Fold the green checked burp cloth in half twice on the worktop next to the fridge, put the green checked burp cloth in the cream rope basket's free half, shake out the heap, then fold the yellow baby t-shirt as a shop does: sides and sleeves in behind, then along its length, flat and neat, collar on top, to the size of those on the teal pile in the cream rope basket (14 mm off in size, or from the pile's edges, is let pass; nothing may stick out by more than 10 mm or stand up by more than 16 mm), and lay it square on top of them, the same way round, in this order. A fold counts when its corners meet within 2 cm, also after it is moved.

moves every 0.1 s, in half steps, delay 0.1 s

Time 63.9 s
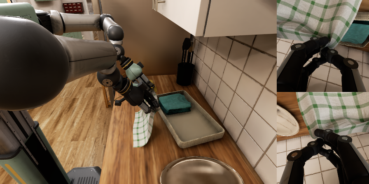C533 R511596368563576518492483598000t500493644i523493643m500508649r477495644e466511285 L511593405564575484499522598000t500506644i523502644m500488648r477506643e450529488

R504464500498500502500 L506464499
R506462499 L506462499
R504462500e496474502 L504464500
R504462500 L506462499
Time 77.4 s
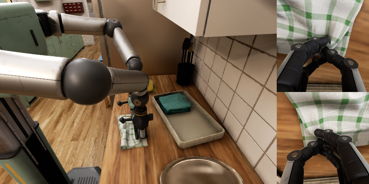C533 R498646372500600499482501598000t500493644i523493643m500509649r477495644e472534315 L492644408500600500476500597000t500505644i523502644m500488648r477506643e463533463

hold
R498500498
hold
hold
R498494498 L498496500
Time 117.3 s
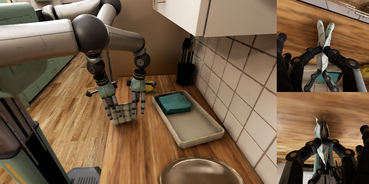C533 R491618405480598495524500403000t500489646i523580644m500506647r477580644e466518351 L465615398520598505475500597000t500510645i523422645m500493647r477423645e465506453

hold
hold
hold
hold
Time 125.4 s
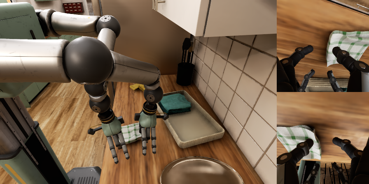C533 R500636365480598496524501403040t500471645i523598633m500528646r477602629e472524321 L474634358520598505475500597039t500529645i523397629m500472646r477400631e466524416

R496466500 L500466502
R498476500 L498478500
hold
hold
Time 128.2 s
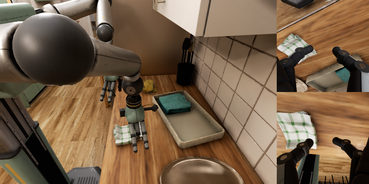C533 R492622359499600500525500403040t500471645i523598633m500528646r477602629e470513299 L467609423509600498546498589039t500529645i523397629m500472646r477400631e450501486

R489500489504500500500 L507494562502528504500
R489498489506500501500 L508494559502528504500e461516545
R491498487506500501500 L509496561502528504500e462520540
R490498485506500501500 L508498559503526506500
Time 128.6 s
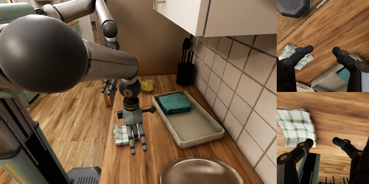C533 R491622357500600503524503403040t500471645i523598633m500528646r477602629e469513295 L469608437505600498563499577039t500529645i523397629m500472646r477400631e440503497

R490500485 L510496557502526504500
R491500487504500502500 L511496549502524504500
R493498491504500502500 L510498541502518504500
R493498491504500500500 L510498533502514502500
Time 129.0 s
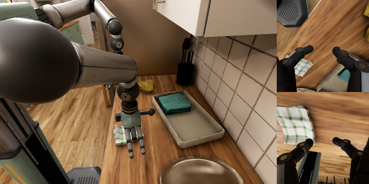C533 R489622354498600507524507403040t500471645i523598633m500528646r477602629e468513289 L471608449501600499577500564039t500529645i523397629m500472646r477400631e433504503

L506498521502510500500
R495500494502500500500 L503498512502508500500
L501498506
hold
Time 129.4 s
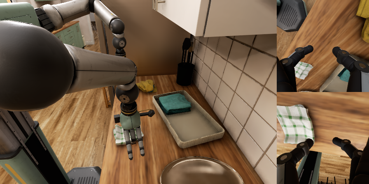C533 R488623354499600508524508403040t500471645i523598633m500528646r477602629e467513287 L473608454500600500581500558039t500529645i523397629m500472646r477400631e431504505

R498498498
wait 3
L498498496
L497498494
R500500496
hold
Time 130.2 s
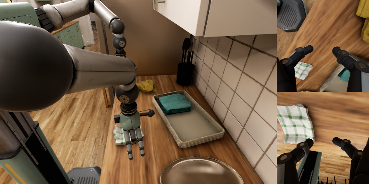C533 R488622354499600508524509403040t500471645i523598633m500528646r477602629e467513287 L473608453500600500581500559039t500529645i523397629m500472646r477400631e431504505

R498498498
hold
Rt500497501i500503497m500502501r500499501
Rt500486503i500498501m500513503r500492506
Rt500474504i500491507m500530504r500482513
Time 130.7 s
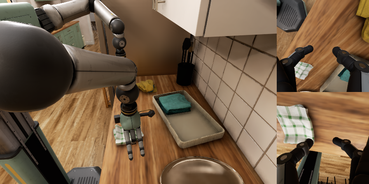C533 R488622353499600508524509403042t500470646i523597634m500529647r477602629e467513286 L473608453501600500581500559039t500529645i523397629m500472646r477400631e431504505

Rt500463501i500484510m500535501r500476515
Rt500466498i500486508m500533497r500479512
Rt500476496m500521496r500486507
Rt500486496i500491503
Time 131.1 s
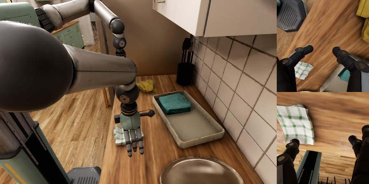C533 R488622353499600508524509403115t500435648i523581644m500567649r477578645e467513286 L473608453501600500581500559039t500529645i523397629m500472646r477400631e431504505

hold
hold
R496500498t500501499i500495500m500497499r500496500
R496502500t500506499i500493500m500493499r500493500
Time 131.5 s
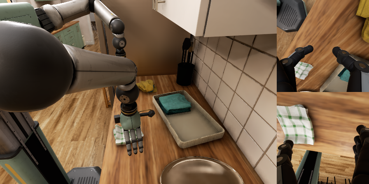C533 R488622353499600508524509403127t500426645i523574647m500573647r477574647e467513286 L473608453501600500581500559039t500529645i523397629m500472646r477400631e431504505

R496502504t500509500i500491500m500491500r500490500
R495502507498500500500t500510500i500490500m500490500r500490500
R493504509t500509500i500489500m500490500r500489500
R493506511498500498500t500508500i500489500m500489500r500489500
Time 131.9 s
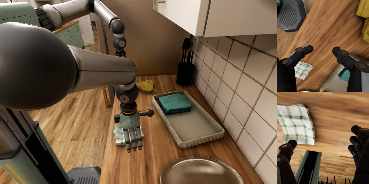C533 R488623355498600508524508403109t500436645i523562647m500562647r477562647e467514288 L473608453501600500581500559039t500529645i523397629m500472646r477400631e431504505

R493508511498500498500t500506500i500489500m500489500r500489500
R493508511498500500500t500506500i500489500m500489500r500489500
R493510511498500500500t500506500i500489500m500488500r500489500
R493510511498500498500t500507499i500488500m500488500r500488500
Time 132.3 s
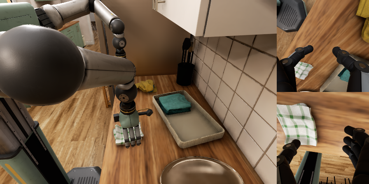C533 R487625358499600506524506403089t500443646i523549647m500549647r477549647e469515291 L473608453501600500581500559039t500529645i523397629m500472646r477400631e431504505

R493510511496500498500t500508499i500488500m500488500r500488500
R493510511t500509500i500488500m500488500r500488500
R493512511498498500500t500510500i500488500m500488500r500488500
R495512509t500510500i500488500m500488500r500488500
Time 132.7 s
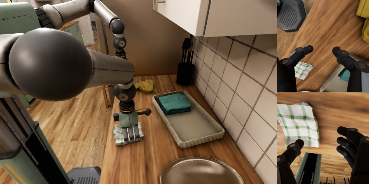C533 R486628360499600504525504403067t500451645i523535647m500535647r477535647e470517296 L473608453501600500581500559039t500529645i523397629m500472646r477400631e431504505

R495512509498500498500t500510500i500489500m500490500r500489500
R495512509498500498500t500510500i500495500m500495500r500495500
R495514507498500500500t500511500i500496500m500496500r500496500
R495514507498500500500t500512500
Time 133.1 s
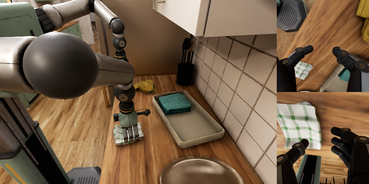C533 R485631363500600502525502403046t500462645i523525647m500525647r477525647e471519299 L473608453501600500581500559039t500529645i523397629m500472646r477400631e431504505

R495514507498500498500t500509500i500499500m500499500r500499500
R495514507498498498500t500503499i500497499m500497499r500497499
R495514507t500501500i500499500m500499500r500499500
R495516507498500500500t500504500
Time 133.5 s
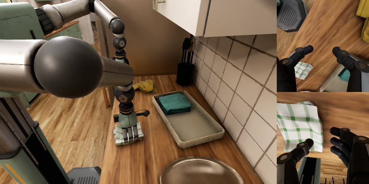C533 R484634365500600500526500403035t500471645i523523646m500523646r477523646e471521303 L473608453501600500581500559039t500529645i523397629m500472646r477400631e431504505

R496516504t500505499i500499500m500499500r500499500
R496516504t500509498i500496499m500496499r500496499
R496516504t500502500i500501500m500501500r500501500
R496518504
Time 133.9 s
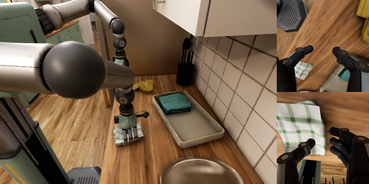C533 R484638366500600500526500403027t500476644i523521646m500521646r477521646e472524306 L473608453501600500581500559039t500529645i523397629m500472646r477400631e431504505

R496518502
R496516502
R496514502
R496512502
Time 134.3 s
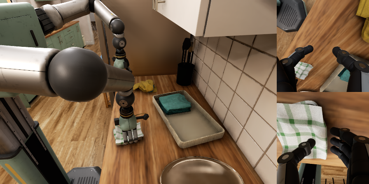C533 R484642367500600499526500403031t500475645i523523647m500523647r477523647e472526308 L473608453501600500581500559039t500529645i523397629m500472646r477400631e431504505

R498508500
R498504498
hold
hold
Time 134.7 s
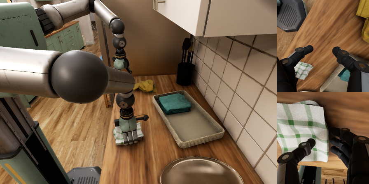C533 R484644368500600500526500403031t500475645i523523647m500523647r477523647e472528309 L473608453501600500581500559039t500529645i523397629m500472646r477400631e431504505

hold
R498504498
R498510498
R498514498
R500512498
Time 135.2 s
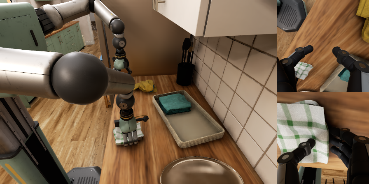C533 R484646368500600500526500403031t500475645i523523647m500523647r477523647e472529309 L473608453501600500581500559039t500529645i523397629m500472646r477400631e431504505

hold
R498500498t500502500i500498500m500498500r500498500
Rt500505500i500495500m500495500r500495500
R498500500
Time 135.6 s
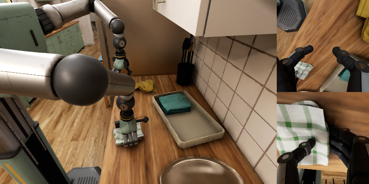C533 R484647368500600500526500403029t500476645i523522647m500522647r477522647e472530309 L473608453501600500581500559039t500529645i523397629m500472646r477400631e431504505

R498500500t500505500i500495500m500495500r500495500
R496500500t500505500i500495500m500495500r500495500
R496500500t500505500i500495500m500495500r500495500
Rt500505500i500495500m500495500r500495500
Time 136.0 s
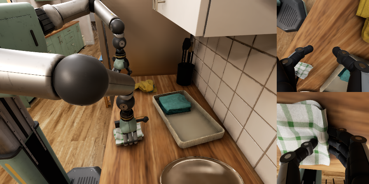C533 R483647368500600500526500403019t500481645i523517647m500516647r477517647e472530310 L473608453501600500581500559039t500529645i523397629m500472646r477400631e431504505

R498500500t500505500i500495500m500495500r500495500
R498500500t500505500i500495500m500495500r500495500
R496500502t500505500i500494500m500494500r500494500
Rt500505500i500494500m500494500r500494500
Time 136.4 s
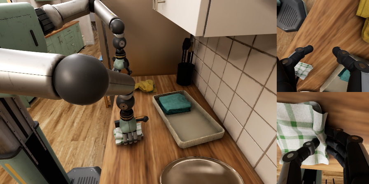C533 R483647369500600500526500403010t500485645i523511647m500512647r477512647e472530310 L473608453501600500581500559039t500529645i523397629m500472646r477400631e431504505

R496502502t500505500i500494500m500493500r500494500
Rt500506499i500494499m500492499r500493499
Rt500501499i500493499m500491498r500493499
Ri500493499m500496498r500493499
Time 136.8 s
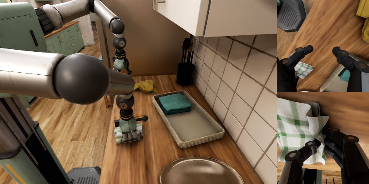C533 R483647369500600500526500403004t500488646i523506647m500509648r477507647e472530311 L473608453501600500581500559039t500529645i523397629m500472646r477400631e431504505

Rt500505498i500498499m500495498r500497499
Rt500509497i500498498m500494497r500497498
Rt500512496i500497498m500493497r500496497
hold
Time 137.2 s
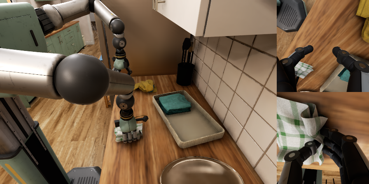C533 R483647369500600500526500403002t500488645i523503646m500507648r477504647e472530311 L473608453501600500581500559039t500529645i523397629m500472646r477400631e431504505

hold
R498500498
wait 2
R498498496504500500500t500507497i500498499r500499499
R500498496506500501500t500506498i500499499m500493498r500499500
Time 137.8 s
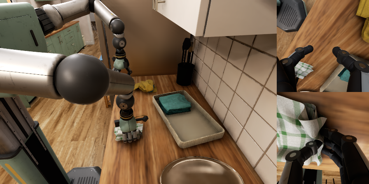C533 R483647370500600500526500403000t500490645i523502646m500508648r477502645e472530311 L473608453501600500581500559039t500529645i523397629m500472646r477400631e431504505

R499496494512500503500
R499492492517500504500t500505498m500494498
R499490490521500506500
R501490488525500507500
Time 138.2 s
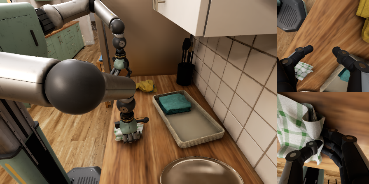C533 R483646369497600509526510404000t500490645i523502645m500508648r477502646e471530304 L473608453500600500581500559039t500529645i523397629m500472646r477400631e431504505

R503490488529500507500
R503492488531500507500r500500499
R500494486531500509500r500501500
R500496484531498509500t500504498
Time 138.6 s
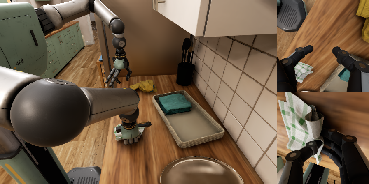C533 R484645367492595530524531408000t500490645i523502645m500508648r477502645e467532289 L473608453501600500581500559039t500529645i523397629m500472646r477400631e431504505

R502496486531500507500
R502498486531500509500r500499500
R502500484529500509500
R502502484529500507500
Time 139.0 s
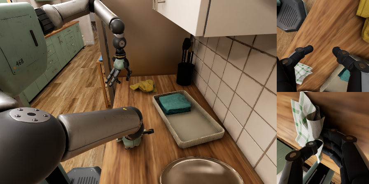C533 R485644364486585550522552418000t500490645i523502645m500508648r477503646e461536277 L473608453501600500581500559039t500529645i523397629m500472646r477400631e431504505

R502502486529500507500
R502502486527500507500
R501500488523500506500
R501500490519500504500
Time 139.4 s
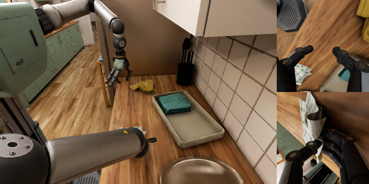C533 R485645361482573566519569430000t500490645i523502645m500508648r477502646e456541271 L473608453501600500581500559039t500529645i523397629m500472646r477400631e431504505

R499500492512500503500
R498500496506500501500
R498500498504500502500
hold
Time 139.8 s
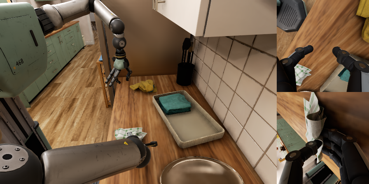C533 R485645360481567572518574435000t500490645i523502645m500508648r477502646e454544269 L473608453501600500581500559039t500529645i523397629m500472646r477400631e431504505

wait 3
R498498500i500500501
R498496500t500500499i500505501m500499498r500505500
Rt500493500i500513501m500507499r500513501
R498496498498500498500t500488500i500517500m500513499r500518501
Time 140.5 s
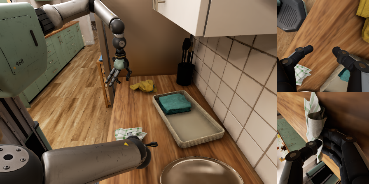C533 R485645360480566572517575436001t500490645i523503646m500508648r477503646e454544269 L473608453501600500581500559039t500529645i523397629m500472646r477400631e431504505

Rt500488501i500515501m500513500
R498496498i500509500
R498496498t500496500m500504500
hold
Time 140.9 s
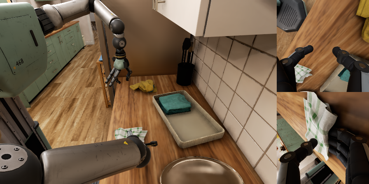C533 R485644360481567572518574435024t500479645i523519647m500520647r477520647e454544269 L473608453501600500581500559039t500529645i523397629m500472646r477400631e431504505

R498496500i500501500
R498494500
R500494496
R499496492
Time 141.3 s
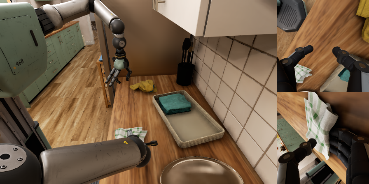C533 R485644360481567572518574435027t500477645i523521646m500521647r477521647e454543269 L473608453501600500581500559039t500529645i523397629m500472646r477400631e431504505

R500496486
R502496480
R504496477
R504496477
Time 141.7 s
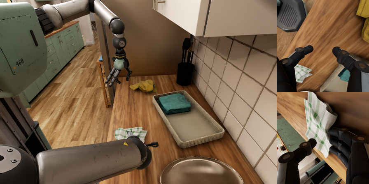C533 R486643358481567572518574435027t500477645i523521646m500521647r477521647e454542267 L473608453501600500581500559039t500529645i523397629m500472646r477400631e431504505

R502494480
R502492484498500500500
R501488488490500497500
R501484492479500494500
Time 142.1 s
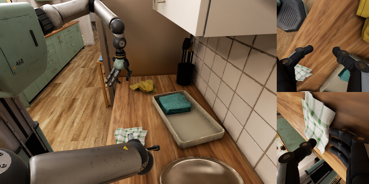C533 R487642353481567571518574435027t500477645i523521646m500521647r477521647e453541266 L473608453501600500581500559039t500529645i523397629m500472646r477400631e431504505

R500478496473500493500
R498472498473500493500
R498468496473500493500
R498466496475500493500
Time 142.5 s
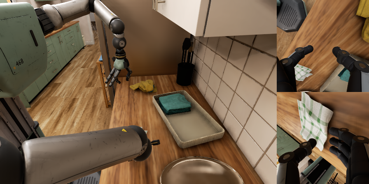C533 R488638352484580559521561423027t500477645i523521646m500521647r477521647e455534266 L473608453500600500581500559039t500529645i523397629m500472646r477400631e431504505

R498464498475500493500
R496464498475500495500
R498474498483500496500
hold
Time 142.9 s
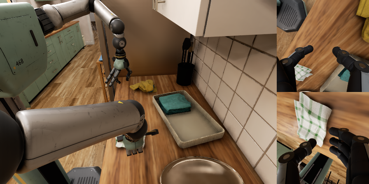C533 R488631351489590543523544413027t500477645i523521646m500521647r477521647e457525268 L473608453500600500581500559039t500529645i523397629m500472646r477400631e431504505

hold
hold
L499498490
R498498498500502500500 L502498482
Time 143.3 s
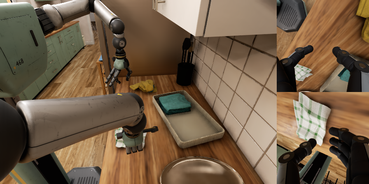C533 R488630351489591540524542412027t500477645i523521646m500521647r477521647e458524269 L473608453500600500581500559039t500529645i523397629m500472646r477400631e431504505

R498496496498502500500 L507500471
R499496492496504500500e503488506 L512500460500502500500
R501494490496506500500e505488506 L516502446e549492454
R503492490496506500500e502494502 L517504436500504500500
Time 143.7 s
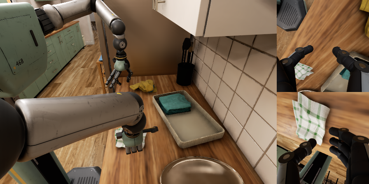C533 R488629350490591539522540411027t500477645i523521646m500521647r477521647e458523269 L475608447500600500581500558039t500529645i523397629m500472646r477400631e436504501

R503492488496506500500 L519506432
R501494488494506501500 L519510430500504500500
R501492488494506503500 L519512434
R499490490494506503500 L517514436500502500500
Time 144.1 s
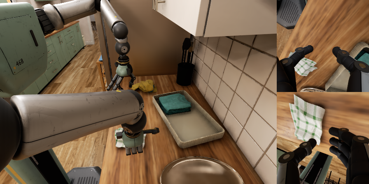C533 R489628348491593536517537409027t500477645i523521646m500521647r477521647e458521268 L479610433500600500583500556039t500529645i523397629m500472646r477400631e447503489

R499490490494508501500 L517518438500504500500
R499490490494508501500 L518518440
R499490490494506501500 L514520442500504500500e534512444
R501490492494506501500 L514522442e532514442
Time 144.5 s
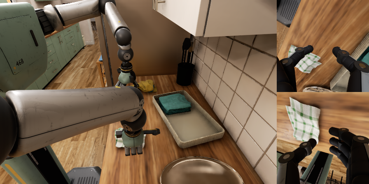C533 R489626345492594533512534407027t500477645i523521646m500521647r477521647e458520268 L484613419500600500584500554039t500529645i523397629m500472646r477400631e456506477

R501492490494506501500 L512526444500504498500e528520447
R499492490494506501500 L513526448e525520449
R499490492496508500500 L511526451498504500500
R499490492494508503500 L511528451
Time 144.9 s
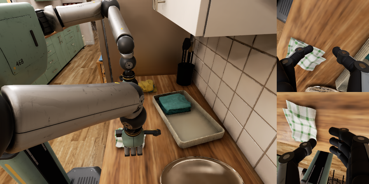C533 R490625343492595530508530405027t500477645i523521646m500521647r477521647e458518268 L486618408500600501585500552039t500529645i523397629m500472646r477400631e462510465

R497490492494506503500 L509530453500504500500
R497490492494506501500 L507530457500504498500
R499490490496508500500 L507532457
R497488492498508502500 L506534459500502498500
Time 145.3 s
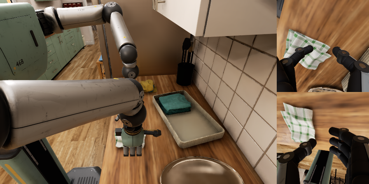C533 R490623341493596526502526403027t500477645i523521646m500521647r477521647e457517268 L489626396499600500587500549039t500529645i523397629m500472646r477400631e466515454

R497488494500508502500 L504542463
R497490494500508502500 L505546469
R497492494498506502500 L503542475
R498494496498504502500 L500536482
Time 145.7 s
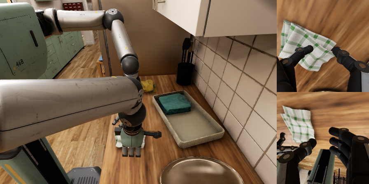C533 R490621339493596526496526403027t500477645i523521646m500521647r477521647e456516266 L491635388500600500587500549039t500529645i523397629m500472646r477400631e468522445

R498496498 L499526490
R498496500500502500500 L500514496
L498506498
hold
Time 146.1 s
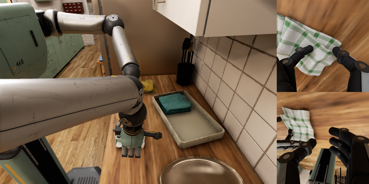C533 R490620338493596526493525403027t500477645i523521646m500521647r477521647e456516266 L492641385500600500587500549039t500529645i523397629m500472646r477400631e468527441

hold
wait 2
L498498504
R496498504 L499498506
L499498506
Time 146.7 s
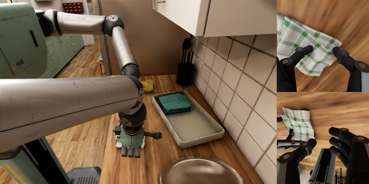C533 R490620338493596526493525403027t500477645i523521646m500521647r477521647e456516266 L492641385500600500587500549039t500529645i523397629m500472646r477400631e468527441

hold
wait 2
L496500502
L496508502
L498512502
